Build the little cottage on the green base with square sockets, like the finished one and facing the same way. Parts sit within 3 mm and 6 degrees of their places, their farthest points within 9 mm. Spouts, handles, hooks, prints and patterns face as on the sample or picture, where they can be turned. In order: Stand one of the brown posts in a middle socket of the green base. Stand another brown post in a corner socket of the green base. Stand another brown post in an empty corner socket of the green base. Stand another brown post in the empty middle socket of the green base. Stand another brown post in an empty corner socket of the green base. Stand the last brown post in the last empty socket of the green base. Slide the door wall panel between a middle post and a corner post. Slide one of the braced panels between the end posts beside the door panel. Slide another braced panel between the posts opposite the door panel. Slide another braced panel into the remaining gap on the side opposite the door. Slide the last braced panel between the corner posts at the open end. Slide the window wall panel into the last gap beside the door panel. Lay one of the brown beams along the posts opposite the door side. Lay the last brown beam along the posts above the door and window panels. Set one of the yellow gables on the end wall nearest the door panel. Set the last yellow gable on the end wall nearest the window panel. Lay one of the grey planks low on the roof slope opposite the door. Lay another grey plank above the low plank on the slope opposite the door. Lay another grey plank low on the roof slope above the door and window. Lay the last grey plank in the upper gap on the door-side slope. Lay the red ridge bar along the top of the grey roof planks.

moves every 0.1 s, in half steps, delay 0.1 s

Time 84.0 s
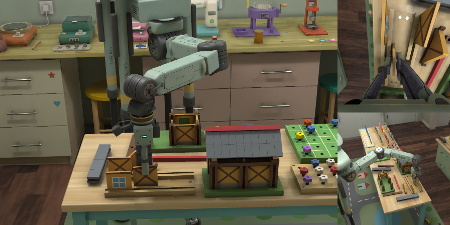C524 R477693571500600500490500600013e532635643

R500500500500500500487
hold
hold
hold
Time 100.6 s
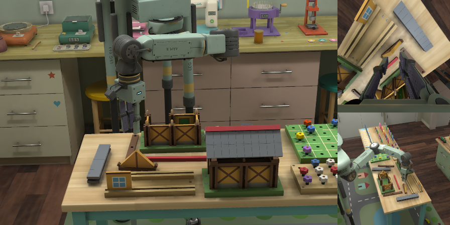C524 R467674599499600501436499577028e540627649

R485502438497536500500
R486504436499538502500
R484504435498538499500
R486504444498538499500
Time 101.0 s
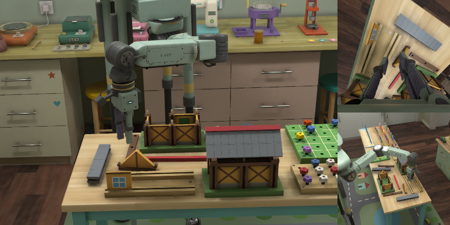C524 R463675586500600501459499591028e531629643

R488502450497538500500
R492504460499538502500
R491506464499536502500
R489516456498528499500
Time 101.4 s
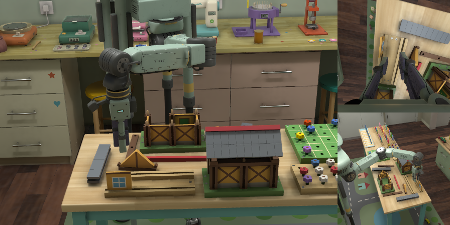C524 R461676575500600501486499599028e521630639

R488528448498518499500
R489538460498510499500
R495540479
R499526492
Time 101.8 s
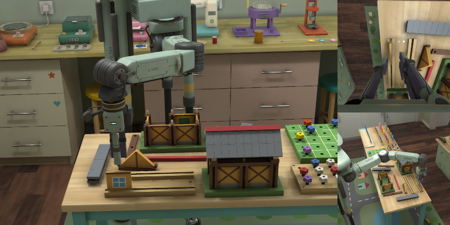C524 R458681566500600501501499600028e512633636

hold
hold
R500500500
R500504500
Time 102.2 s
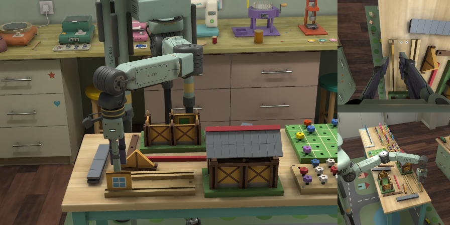C524 R458684565501600500501500600028e512635636

R501520498499498502500
R501538496499498502485
R500544497
R498538499
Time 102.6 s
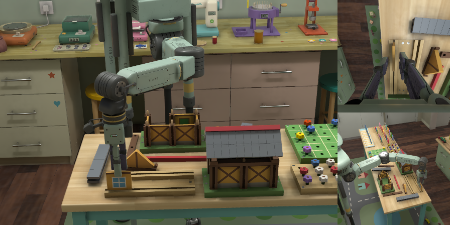C524 R458690564500600500500500600027e513637636

R500520500
hold
hold
R500500500500500500487
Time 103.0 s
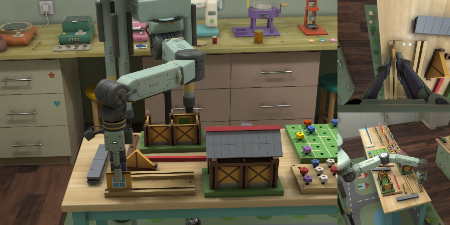C524 R458694564500600500501500600013e513640636

hold
hold
hold
hold
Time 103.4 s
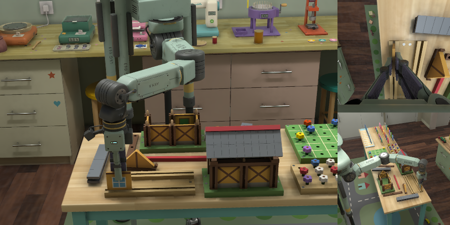C524 R458694564500600500501500600005e513640636

hold
hold
hold
R500480500
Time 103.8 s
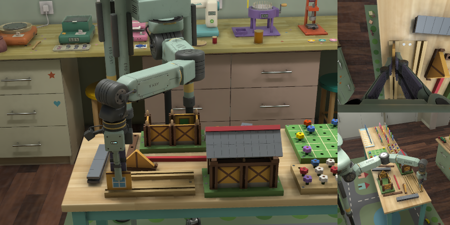C524 R458694564500600500501500600005e513640636

R500460503
R505442518
R511436537
R521444564e564478523
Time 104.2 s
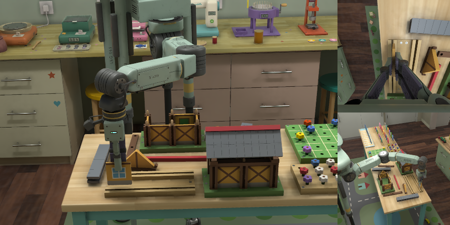C524 R459685566500600500501500600005e514636636

R529456587502500501500
R533468599
R534470605
R532474603
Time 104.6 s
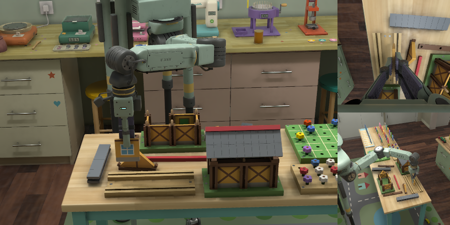C524 R465676585499600499501501600005e530632643

R532474601e569472548
R534474602e566458556
R532472603e562462558
R532472603
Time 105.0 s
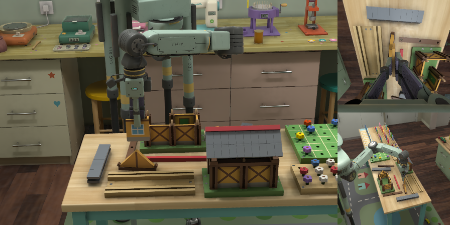C524 R472670606500600499501501600005e545626653

R532474601
R532474601
R534472602
R534474602
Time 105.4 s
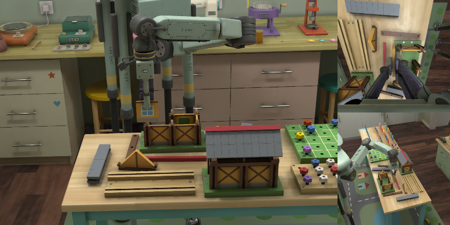C524 R479665627499600499501501600005e558621665

R534480602
R528500593
R525522579
R514538549
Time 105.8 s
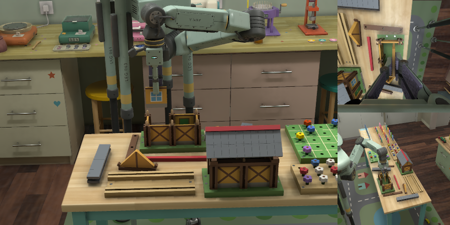C524 R486663648500600499501501600005e567621678

R505540518
R500526503
hold
R500500500
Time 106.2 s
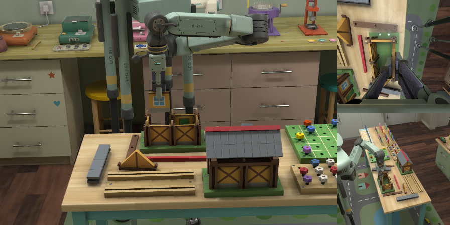C524 R487669652500600500501500600005e571625682

hold
R498502499
R498506499
R500510500500502500500
R500514500
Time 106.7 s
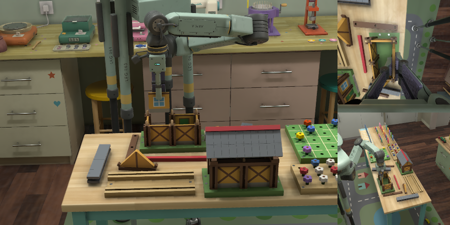C524 R487670652500600500501500600005e571625682

R500516500
R500528500
R500540500
R500552500
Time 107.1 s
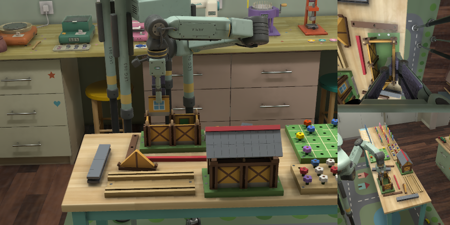C524 R487674652500600500501500600005e571627682

R500560500
R500556500
R500544500
R500532500
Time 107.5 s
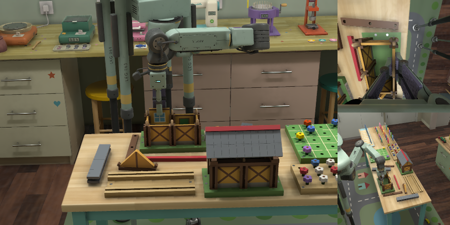C524 R487685652500600500501500600005e572632681

R500520500
R500510500
hold
hold
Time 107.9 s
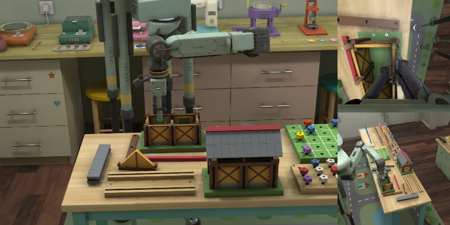C524 R487690652500600500501500600005e573634681

R500500500499500502514
hold
hold
hold
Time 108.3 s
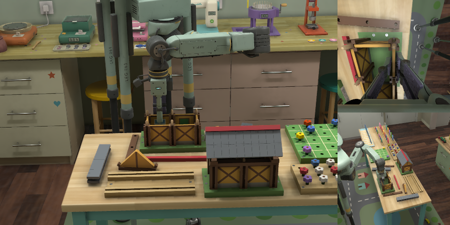C524 R487690652499600500501500600015e573635681

hold
hold
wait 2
R500482500
R500464500
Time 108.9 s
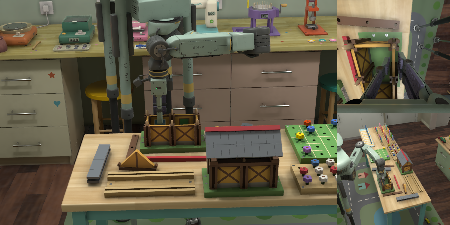C524 R487690652499600500501500600020e573635681

R500450500
R498450499500500500480
R490450490501498498500
R480450483501494498500
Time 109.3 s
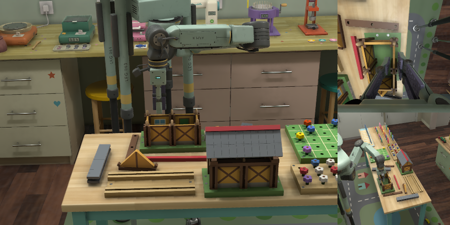C524 R487680652499600499501501600018e572630682

R478470482500482500500
R485492487500470500500
R488502489500464500500
R485502490500462500500
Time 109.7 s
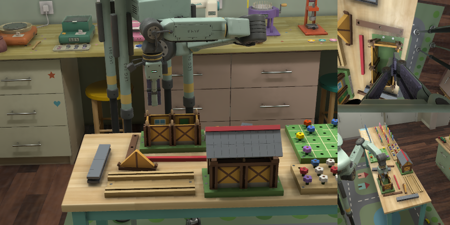C524 R483675648500600500486500599000e568624678

R485502490500462500500
R485504487500464500500
R485504487500464500500
R483506486500462500500
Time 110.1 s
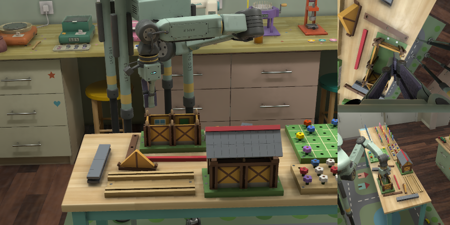C524 R480675646500600500459500591000e565619676

R483506486499462502500e485490487
R482506485499462502500e484508477
R480506483500464500500e487520469
R480508483500464500500e482510473
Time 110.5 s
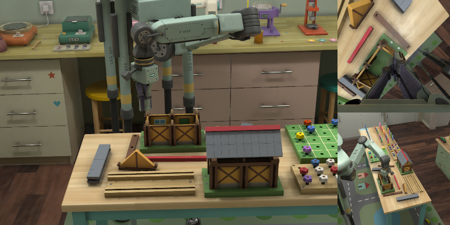C524 R476677643500600500436500577000e562617673

R480508486500464500500
R483508486500462500500
R483508486500462500500e487504481
R485510487500462500500e490520476
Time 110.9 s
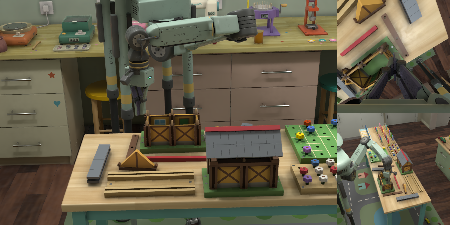C524 R472678639500600500417500556000e558616668

R485510490500464500500e492516480
R487510491500464500500
R487510491500464500500
R490512490500464500500
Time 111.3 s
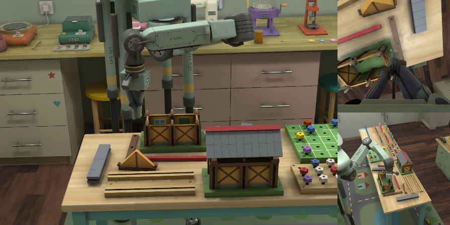C524 R469680637500600500405500532000e555619664

R486516488500466500500
R483526486500468500500e487522476
R478554482499480502500e486554464
R478580482e484556464
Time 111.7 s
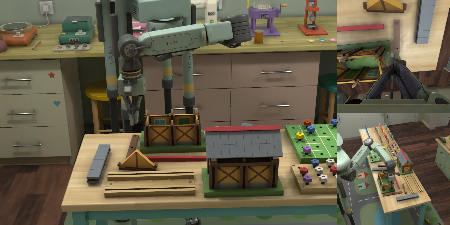C524 R466685634500600501400500509000e552619661

R484576488e488542475
R492554497
R499530502
hold
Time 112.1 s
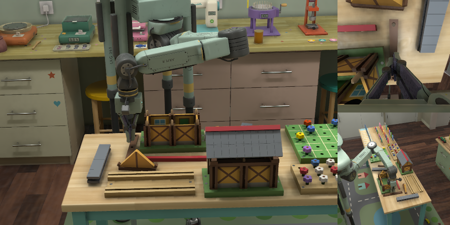C524 R463699633500600500400500508000e550628655

hold
hold
hold
R501514498
R501528498
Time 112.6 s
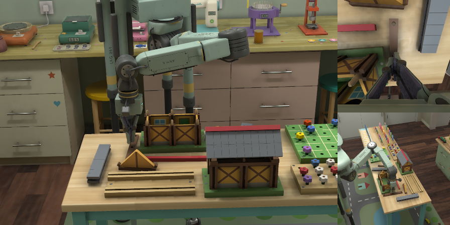C524 R463700633500600500400500508000e550629655

R501532498
R498524499
R494512501
R490504500
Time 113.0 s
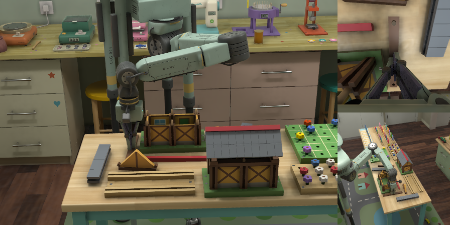C524 R463705632500600500400500508000e550631655

R484502501
R479502502
R479502502
R483502500500500500534
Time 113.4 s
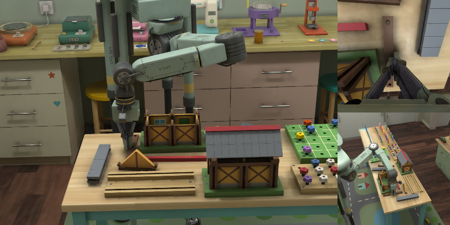C524 R459705633500600500400500508000e547631653

R491492499
R500482500
R506476499
R506476499
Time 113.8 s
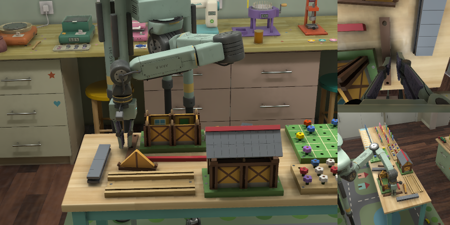C524 R458703633500600500400500508018e545630652

R503486500
hold
hold
hold
R511490498500500500466
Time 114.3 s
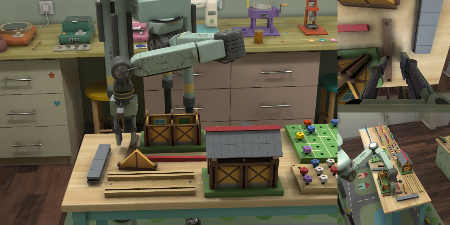C524 R459701633500600500400500508034e546629653

R521482498
R522490496
R514506498
R508510499
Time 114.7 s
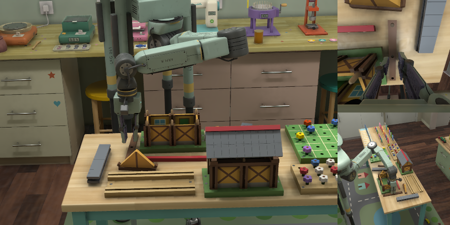C524 R462699632500600500400500508019e549628655

hold
hold
hold
R499516502
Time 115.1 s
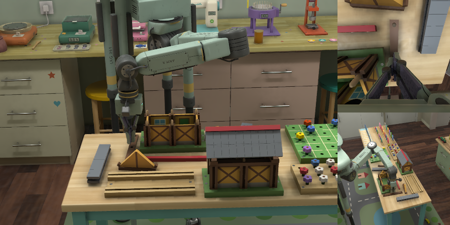C524 R463700632500600500400500508000e550628655

R499530502
R499532502
R499524502
R496512502
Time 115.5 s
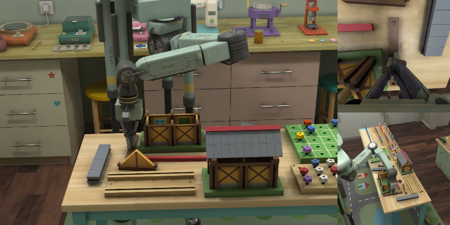C524 R463705632500600500400500508000e550631655

R490504500498500499500
R483504500
R477504501
R479504502
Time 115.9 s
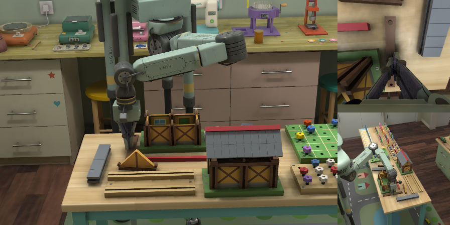C524 R460705633500600499400501508000e548631653

R484502501500500500534
R492494501
R498482499
R504476498
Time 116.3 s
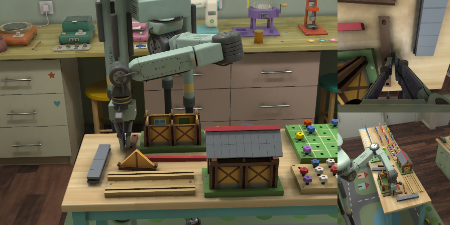C524 R458705633501600500400501508009e545630651

R506478499
R506486499
hold
hold
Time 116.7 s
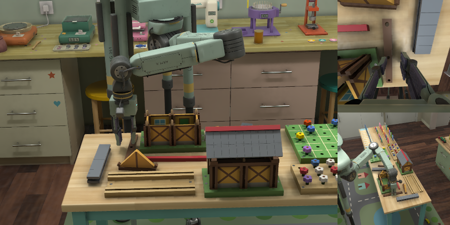C524 R459701633500600499400500508034e546628652

hold
R508490499502500501466
R518482498
R521492498
R514506498
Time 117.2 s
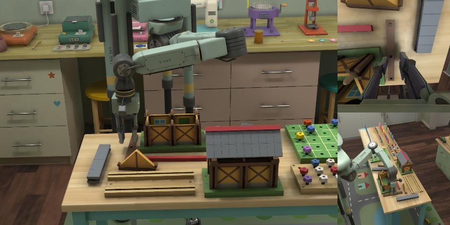C524 R461698632500600500400500508025e548628654

R506508499
hold
hold
hold
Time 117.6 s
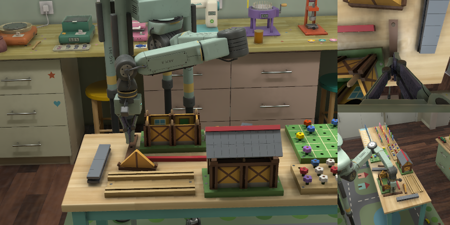C524 R462700632500600500400500508000e549628655

R502516501
R502532501
R502534501
R500524500499500502500e504520498
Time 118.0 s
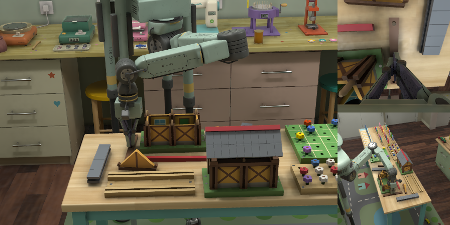C524 R462704632500600500400500508000e549630655

R497512500
R493504500
R486504502
R482504502
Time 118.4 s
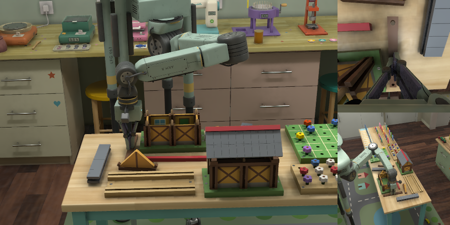C524 R462705632500600500400500508000e549632654

R482504502
R486504500500498500534
R493494500
R497484500
